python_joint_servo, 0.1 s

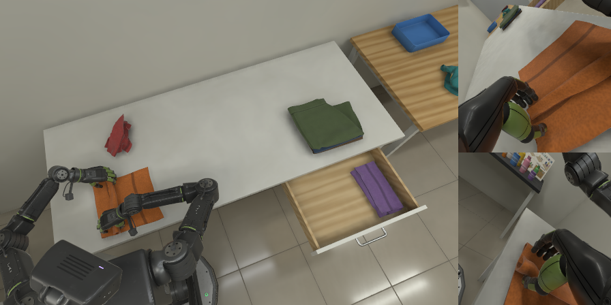R joints 56 32 -81 121 65 -46 -5, 303 63 833, -1 23 -97, 3 97 23, 47, tips 15 16 124, 20 77 125, 4 77 125, -13 76 122, -27 78 110. L joints 69 29 -75 75 104 -64 -57, 519 58 831, -1 -5 -100, 2 100 -5, 46, tips 15 -16 124, 21 -77 125, 4 -76 125, -12 -76 122, -28 -77 109. Torso joints 375. Base. Camera -84 -364 2066, 41 -13 -90, -33 -94 -2
right.servo_j([0.976, 0.566, -1.413, 2.115, 1.139, -0.803, -0.085])
right.gripper.move(0.047)
right.move_thumb(0.015, 0.016, 0.124)
right.move_index(0.020, 0.077, 0.125)
right.move_middle(0.004, 0.077, 0.125)
right.move_ring(-0.013, 0.076, 0.122)
right.move_little(-0.027, 0.078, 0.110)
left.servo_j([1.201, 0.514, -1.313, 1.301, 1.815, -1.115, -0.987])
left.gripper.move(0.046)
left.move_thumb(0.015, -0.016, 0.124)
left.move_index(0.021, -0.077, 0.125)
left.move_middle(0.004, -0.076, 0.125)
left.move_ring(-0.012, -0.076, 0.122)
left.move_little(-0.028, -0.077, 0.109)
torso.move(0.375)
base.move(0.000, 0.000, 0.000)

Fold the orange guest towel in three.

right.servo_j([1.015, 0.523, -1.423, 2.108, 1.129, -0.886, -0.034])
right.gripper.move(0.045)
right.move_thumb(0.015, 0.017, 0.124)
right.move_index(0.021, 0.077, 0.125)
right.move_little(-0.027, 0.079, 0.110)
left.servo_j([1.212, 0.510, -1.322, 1.306, 1.801, -1.122, -0.967])
left.gripper.move(0.045)
left.move_thumb(0.015, -0.017, 0.124)
left.move_index(0.021, -0.076, 0.125)
left.move_little(-0.027, -0.079, 0.109)
